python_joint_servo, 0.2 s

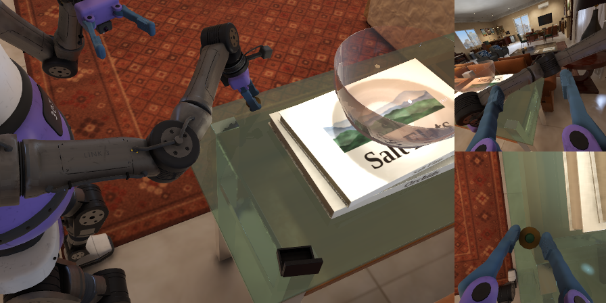R joints 67 3 -70 61 -142 87 73, 644 -40 18, 39 -14 -91, -34 -94 0, 37. L joints 25 11 -24 140 -121 69 -6, 358 -17 278, 29 -95 -12, -96 -29 1, 100. Torso joints 247. Camera 281 -696 769, 24 55 -80, 92 -40 0
right.servo_j([1.178, 0.045, -1.223, 1.062, -2.480, 1.521, 1.275])
right.gripper.move(0.037)
left.servo_j([0.436, 0.197, -0.426, 2.441, -2.109, 1.206, -0.101])
left.gripper.move(0.100)
torso.move(0.247)

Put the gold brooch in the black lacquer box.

right.servo_j([1.190, 0.053, -1.212, 1.082, -2.475, 1.547, 1.300])
right.gripper.move(0.031)
